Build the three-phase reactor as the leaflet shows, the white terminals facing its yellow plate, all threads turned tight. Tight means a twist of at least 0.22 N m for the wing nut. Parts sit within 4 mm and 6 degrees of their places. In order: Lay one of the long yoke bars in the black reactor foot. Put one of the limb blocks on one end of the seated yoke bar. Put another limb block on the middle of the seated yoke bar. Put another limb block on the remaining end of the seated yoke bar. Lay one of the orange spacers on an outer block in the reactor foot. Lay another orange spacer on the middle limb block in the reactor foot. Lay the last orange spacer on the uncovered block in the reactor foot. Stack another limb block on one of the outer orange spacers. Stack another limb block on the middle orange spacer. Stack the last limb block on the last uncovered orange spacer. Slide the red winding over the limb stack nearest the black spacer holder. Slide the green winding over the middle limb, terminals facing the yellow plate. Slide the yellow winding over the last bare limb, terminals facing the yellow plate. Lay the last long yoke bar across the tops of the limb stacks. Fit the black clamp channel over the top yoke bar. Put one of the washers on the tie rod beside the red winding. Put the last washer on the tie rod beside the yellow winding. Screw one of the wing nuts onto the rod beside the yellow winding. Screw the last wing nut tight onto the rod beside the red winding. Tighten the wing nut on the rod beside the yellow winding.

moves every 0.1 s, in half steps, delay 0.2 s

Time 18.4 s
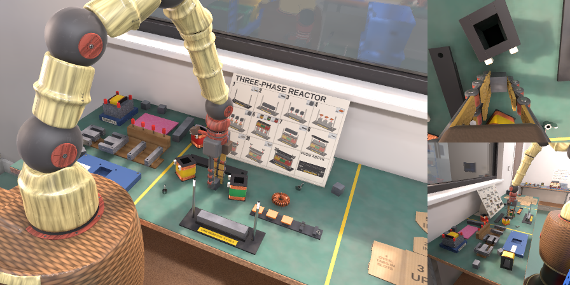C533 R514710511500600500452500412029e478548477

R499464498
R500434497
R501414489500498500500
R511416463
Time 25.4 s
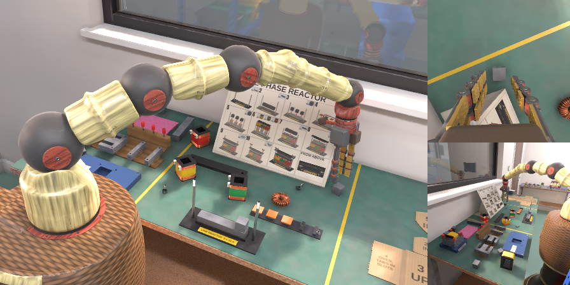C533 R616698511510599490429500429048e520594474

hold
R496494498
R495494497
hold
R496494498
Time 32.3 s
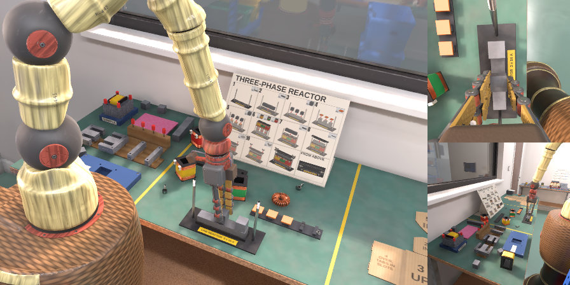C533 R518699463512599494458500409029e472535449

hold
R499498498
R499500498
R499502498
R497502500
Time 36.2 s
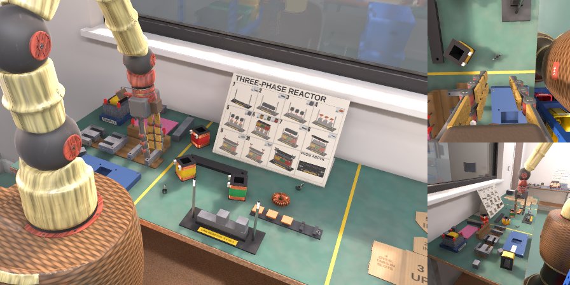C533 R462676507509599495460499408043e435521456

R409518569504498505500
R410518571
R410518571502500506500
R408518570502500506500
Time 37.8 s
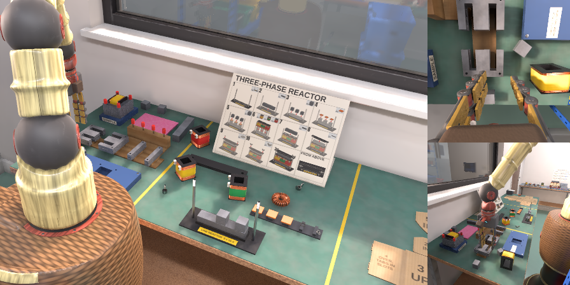C533 R388693566503600499462500407048e404546498

R464518526
R486510508
R497502502
hold
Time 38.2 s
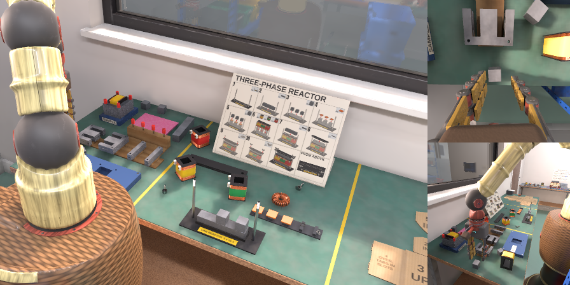C533 R375697577501600499463499407048e397554505

hold
hold
R500496497
hold
R503494495
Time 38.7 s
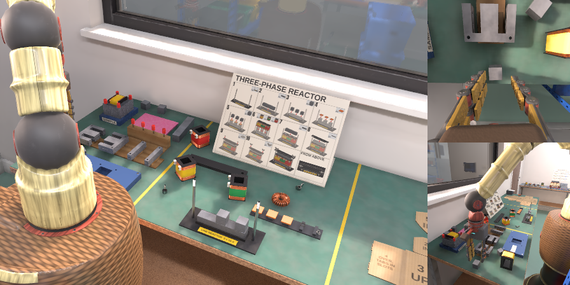C533 R375698577500600500463500407048e397555506

hold
hold
hold
R506508501
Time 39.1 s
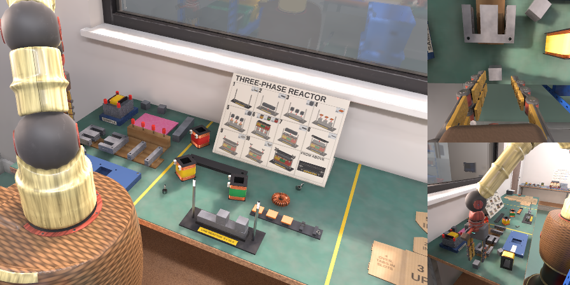C533 R375698577500600500463500407048e397554505

R508520504502500499497
R510536503
R507544502500500500488
R504542499
R503530498
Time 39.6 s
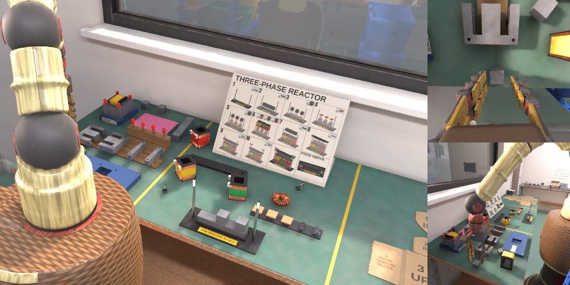C533 R376702578501600500463500407048e397557508

R500512497503500500500
hold
R500496497
R500496497500500500464
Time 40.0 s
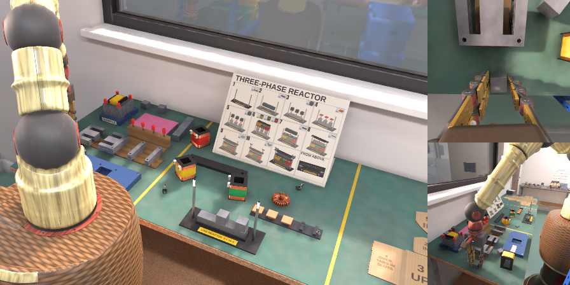C533 R377710578500600500463500407036e397562510

hold
hold
hold
hold
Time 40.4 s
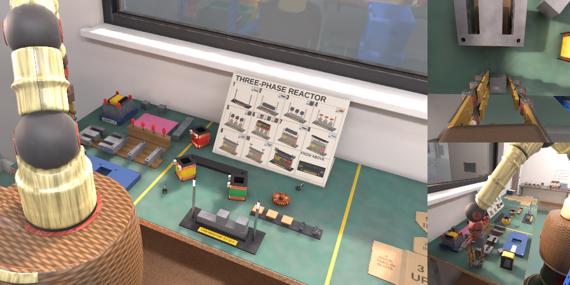C533 R376710578500600500463500407036e397562510

hold
hold
hold
hold
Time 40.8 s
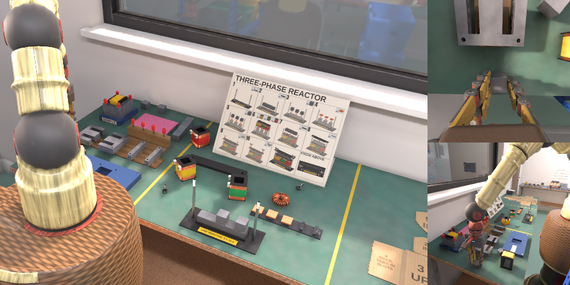C533 R376710578500600500463500407030e397562510

hold
hold
hold
R502478499
R505458496
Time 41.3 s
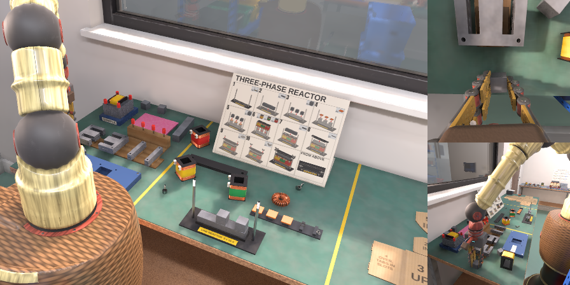C533 R376710578500600500463500407029e397562510

R516430488
R532418470
R556426451
R576448435
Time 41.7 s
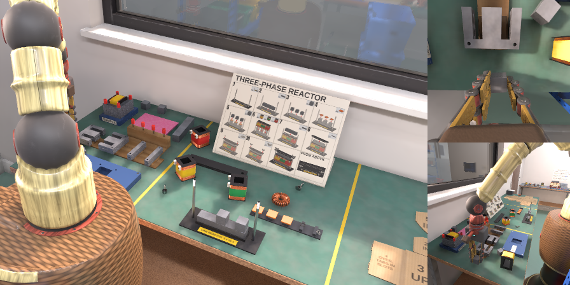C533 R379701577500600500463500407029e398557507

R587466426
R588472428499502498500
R589474425
R589472425
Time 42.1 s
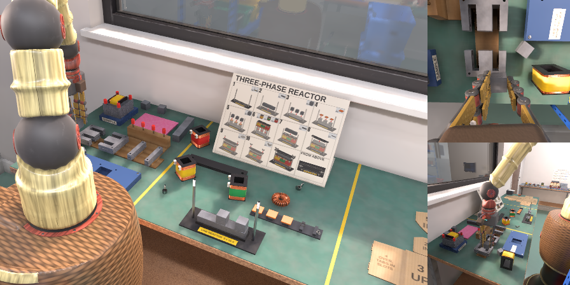C533 R394691563500600501463500407029e407543496

R589472425
R589472425
R590474424499502498500
R590474424
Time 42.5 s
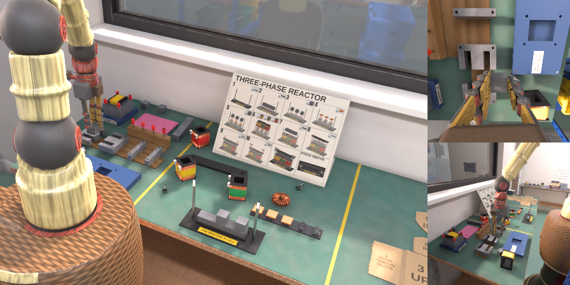C533 R412686548500600501462501407029e416534485

R589472425
R590472427
R591474425499502498500
R590474424
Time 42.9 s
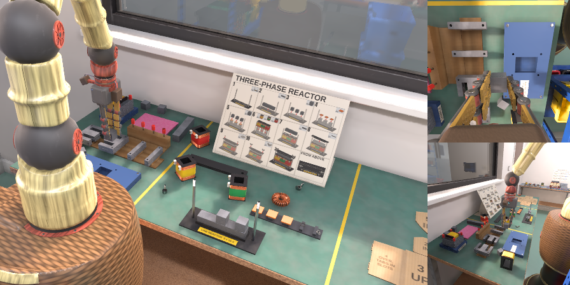C533 R430681533500600501461501408029e425527473

R590474424
R590472424
R590474424
R590474424498502497500
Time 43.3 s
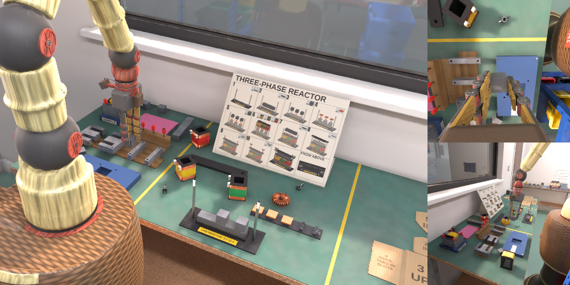C533 R448676517499600501460501408029e432522460

R591474425
R591472425
R593472424
R592472423
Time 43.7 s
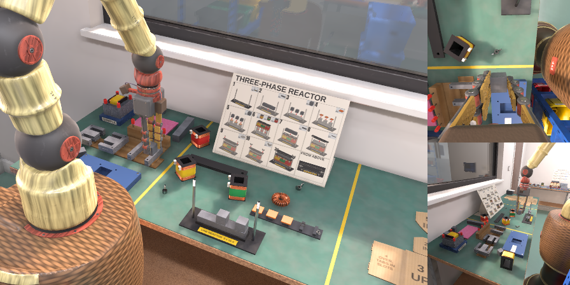C533 R467672502499600501460501409029e435519448

R593472424496502498500
R591474425
R591478425
R590486424
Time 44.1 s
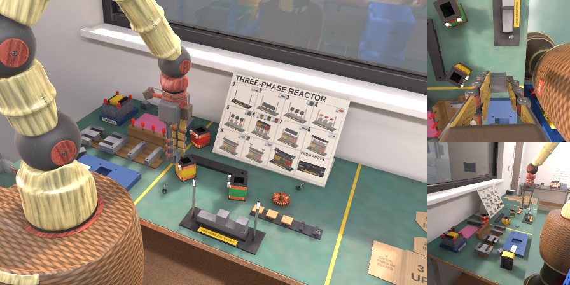C533 R485667486499600500459500409029e437517441

R582518430498502497500
R569554443
R543588464
R520604484
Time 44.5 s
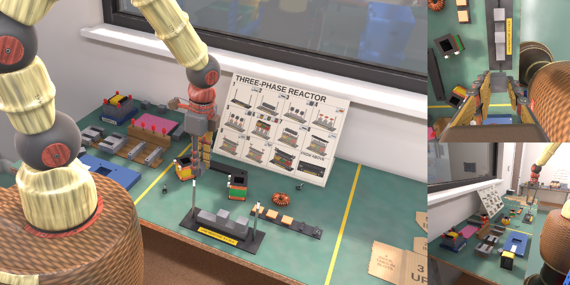C533 R502668472499600500458500409029e443517438

R503610495
R500602500
R499576498
R499548498
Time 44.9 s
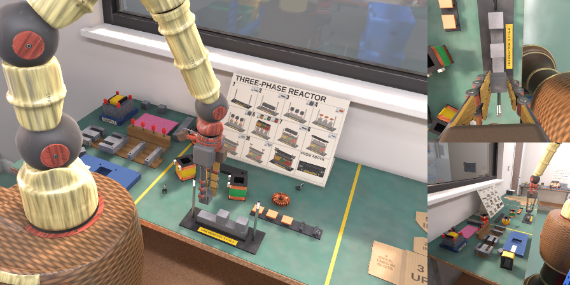C533 R506690468499600499458499409029e461527446

R499520498
R497504500
hold
hold
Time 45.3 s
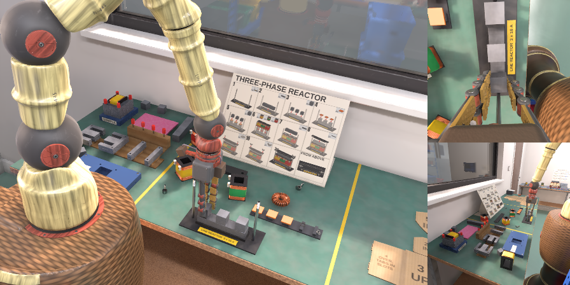C533 R506699468500600499458499409029e469534450

hold
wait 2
R497496500
R496496501
hold
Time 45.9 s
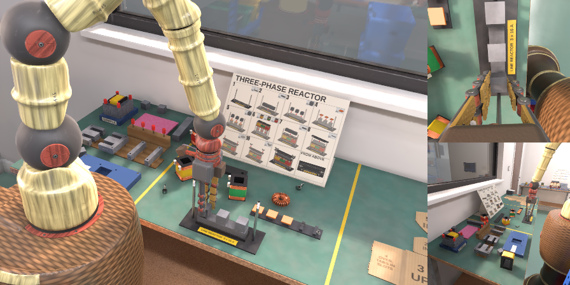C533 R506699468500600499458499409029e469534450

hold
hold
R498500501
R498504501500502500500
R497506500
